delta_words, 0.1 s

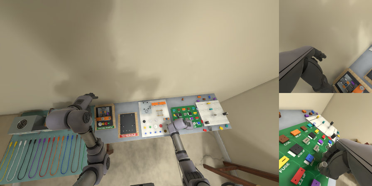R 408 891 112, 6 100 -3, 99 -5 11, 13, tips 15 32 124, 22 60 125, 5 61 125, -11 40 65, -27 38 59. L -290 556 178, -7 100 6, -5 6 -100, 96, tips 15 12 123, 26 -105 124, 5 -106 125, -16 -106 122, -40 -102 103. Base. Head -6 64. Camera 930, 0 90 43, 100 0 0

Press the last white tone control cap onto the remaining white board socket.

R right 0 close 13t502521492i499489496m500490496r500500497l500500497 L right 0t500500500l500500500 B500500500
